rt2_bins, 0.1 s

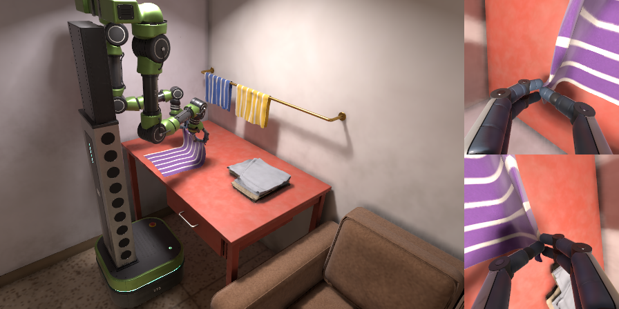R 426 -93 925, 48 3 -88, 86 -20 46, 0, tips 0 -4 141, 12 6 144, -12 6 144. L 431 143 925, 48 3 -88, -87 -16 -47, 0, tips 0 5 141, 12 -6 144, -12 -7 144. Base. Camera -467 -1534 1747, 54 70 -47, 80 -59 4

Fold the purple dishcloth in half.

0 127 128 129 128 128 128 255 128 128 128 128 128 128 128 128 128 127 128 129 128 128 128 255 128 128 128 128 128 128 128 128 128 110 129 128
